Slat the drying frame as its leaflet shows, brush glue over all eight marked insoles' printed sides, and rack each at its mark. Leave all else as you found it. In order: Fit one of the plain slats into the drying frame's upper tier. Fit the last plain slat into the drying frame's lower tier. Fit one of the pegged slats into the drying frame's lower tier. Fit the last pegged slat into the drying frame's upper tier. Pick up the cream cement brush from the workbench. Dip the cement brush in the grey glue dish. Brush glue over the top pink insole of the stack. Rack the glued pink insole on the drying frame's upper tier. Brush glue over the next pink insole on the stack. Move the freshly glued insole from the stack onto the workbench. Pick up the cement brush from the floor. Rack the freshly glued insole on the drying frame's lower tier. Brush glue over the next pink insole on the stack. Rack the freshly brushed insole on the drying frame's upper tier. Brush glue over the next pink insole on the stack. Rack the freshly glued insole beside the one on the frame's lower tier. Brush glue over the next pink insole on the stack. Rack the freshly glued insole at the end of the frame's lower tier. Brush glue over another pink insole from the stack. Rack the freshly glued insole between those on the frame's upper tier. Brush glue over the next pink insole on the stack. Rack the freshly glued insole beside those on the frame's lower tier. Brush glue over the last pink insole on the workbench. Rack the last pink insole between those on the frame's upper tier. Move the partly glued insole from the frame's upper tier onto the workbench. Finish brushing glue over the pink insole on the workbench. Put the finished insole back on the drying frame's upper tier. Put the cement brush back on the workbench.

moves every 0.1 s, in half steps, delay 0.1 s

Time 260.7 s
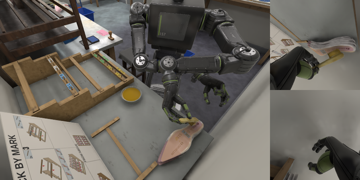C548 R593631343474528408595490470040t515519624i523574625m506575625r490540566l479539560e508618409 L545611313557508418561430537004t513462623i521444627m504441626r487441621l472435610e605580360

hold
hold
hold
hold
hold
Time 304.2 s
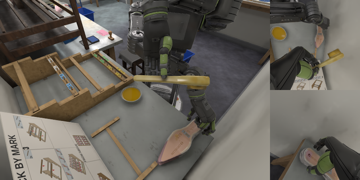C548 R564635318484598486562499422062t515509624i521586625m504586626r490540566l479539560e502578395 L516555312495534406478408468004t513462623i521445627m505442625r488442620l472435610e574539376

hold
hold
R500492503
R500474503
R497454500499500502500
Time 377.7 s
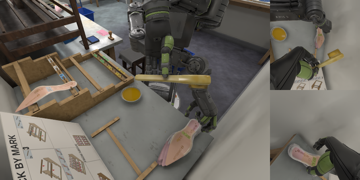C548 R557623315470593478562502421064t515507624i523586625m506586625r490540566l479539560e504577399 L518556313496534406478408468004t513462623i521445626m504442625r486442620l472435610e569542386

hold
hold
hold
hold
hold
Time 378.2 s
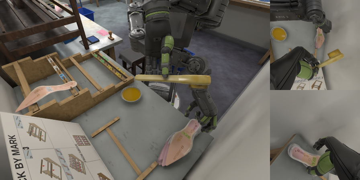C548 R557623315470593478562502421064t515507624i523586625m506586625r490540566l479539560e504577399 L518556313496534406478408468004t513462623i521445626m504442625r486442620l472435610e569542386

hold
hold
hold
hold
hold
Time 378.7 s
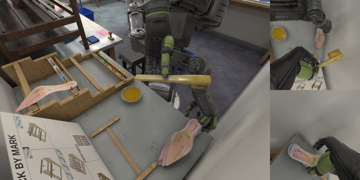C548 R557623315470593478562502421064t515507624i523586625m506586625r490540566l479539560e504577399 L518556313496534406478408468004t513462623i521445626m504442625r486442620l472435610e569542386

hold
hold
hold
hold
hold
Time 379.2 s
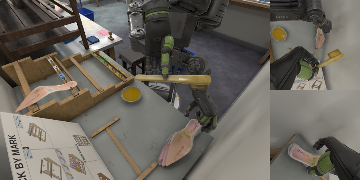C548 R557623315470593478562502421064t515507624i523586625m506586625r490540566l479539560e504577399 L518556313496534406478408468004t513462623i521445626m504442625r486442620l472435610e569542386

hold
hold
hold
hold
hold
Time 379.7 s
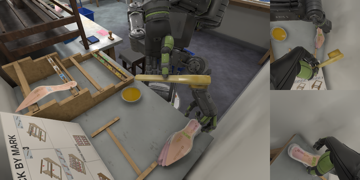C548 R557623315470593478562502421064t515507624i523586625m506586625r490540566l479539560e504577399 L518556313496534406478408468004t513462623i521445626m504442625r486442620l472435610e569542386

hold
hold
hold
hold
hold
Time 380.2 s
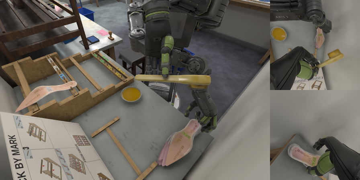C548 R557623315470593478562502421064t515507624i523586625m506586625r490540566l479539560e504577399 L518556313496534406478408468004t513462623i521445626m504442625r486442620l472435610e569542386

hold
hold
hold
R493512496500492500500
R485528490500484503500
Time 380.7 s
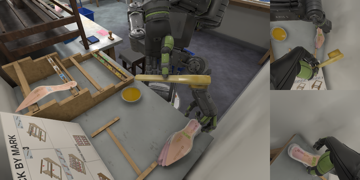C548 R557624314470593478564502423064t515507624i523586625m506586625r490540566l479539560e504578399 L518555313496534406478408468004t513462623i521445626m504442625r486442620l472435610e569542386

R479540484502482504500
R480540483502482504500
R485534490500488503500
R491524495500494500500
R496512499
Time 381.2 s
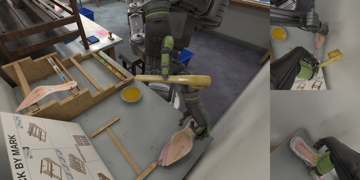C548 R552634310471592475573505432064t515507624i523586625m506586625r490540566l479539560e505583400 L517556313496534406478408468004t513462623i521445626m504442625r486442620l472435610e569542386

hold
hold
hold
hold
hold
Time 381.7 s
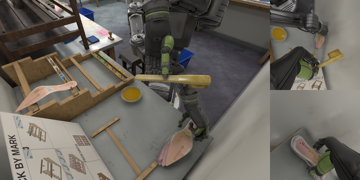C548 R552634310471592475573505432064t515507624i523586625m506586625r490540566l479539560e506584400 L518556313496534406478408468004t513462623i521445626m504442625r486442620l472435610e569542386

hold
hold
Rt501508500i498493500m498493500
Rt502515500i498490500m497491500
Ri498490500m498491500
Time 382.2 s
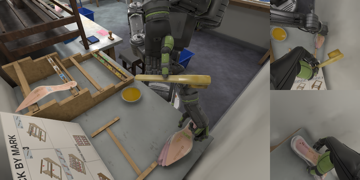C548 R552634310471592475573505432052t516514624i522580625m505581625r490540566l479539560e506584400 L518556313496534406478408468004t513462623i521445626m504442625r486442620l472435610e569542386

Ri499491500m499491500
Rt500505500i499491500m500492500
Rt500508500i499491500m500491500
Rt500512499i499490499m500491499
Rt501517498i500488498m501490499
